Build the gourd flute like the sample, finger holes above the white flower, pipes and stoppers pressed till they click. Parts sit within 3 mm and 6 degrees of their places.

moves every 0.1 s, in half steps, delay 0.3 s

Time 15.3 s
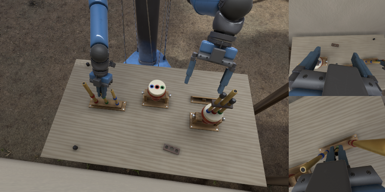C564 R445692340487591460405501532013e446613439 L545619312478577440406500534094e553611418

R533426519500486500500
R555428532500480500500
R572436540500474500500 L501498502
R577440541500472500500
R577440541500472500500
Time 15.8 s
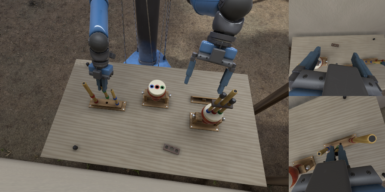C564 R450677343490591459403501525013e446615445 L545619312478577440406500534094e553611418

R583442538502470499500
R588446532502468499500
R594452522500468500500
R597458513500468500500
R603466500500468500500
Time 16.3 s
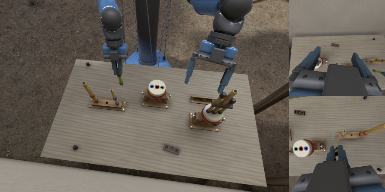C564 R472660354501591458400500498013e447616454 L545619312478577440406500534094e553611418

R606476489502470499500
R606486477501470497500
R601492470499470498500
R596496469500474500500
R585500471500478500500
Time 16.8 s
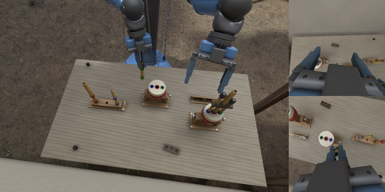C564 R499651355513591461405500469013e452615448 L545619312479577440406500534094e553611418

R555512475499486498500
R524524482499494498500
R506518491
hold
hold
